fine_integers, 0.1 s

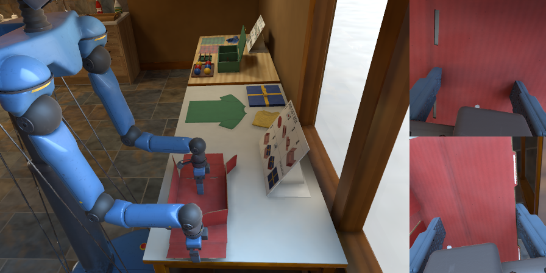R 472 -237 56, 0 23 -97, 2 -97 -23, 94. L 462 121 15, 0 0 -100, 1 -100 0, 93. Base. Camera 593 -882 974, -8 82 -56, 100 5 -6
47167,-23736,5571,-29121,-276,15,9400,46195,12107,1487,-31402,-161,-58,9344,0,0,0

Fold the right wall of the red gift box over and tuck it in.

47275,-22724,7833,-28750,-275,-3,9400,46067,11975,572,-31336,-68,5,9400,5,9,0
